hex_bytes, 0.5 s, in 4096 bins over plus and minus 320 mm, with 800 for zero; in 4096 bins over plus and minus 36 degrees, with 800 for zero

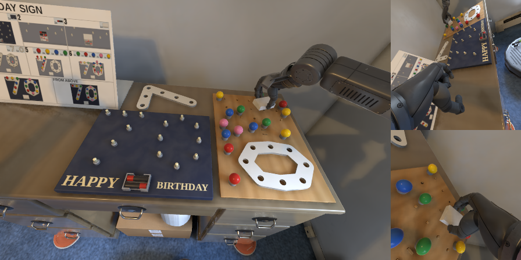R 282 359 473, 19 98 6, -31 0 95, 39, tips 15 19 124, 23 73 125, 7 73 125, -9 40 58, -21 40 53. L -429 256 221, 0 100 0, -88 0 -48, 31, tips 16 -15 107, 16 -79 107, 6 -44 74, -10 -40 66, -22 -39 59. Base. Head -15 33. Camera 410, 6 75 66, 100 -7 0

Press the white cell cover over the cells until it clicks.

AAF6EA6E382E803907BE68008008008008008008008008007FB80A7F78008008007FF802801800800800AD4800800800800800800800800800800800800800800800800800800800800
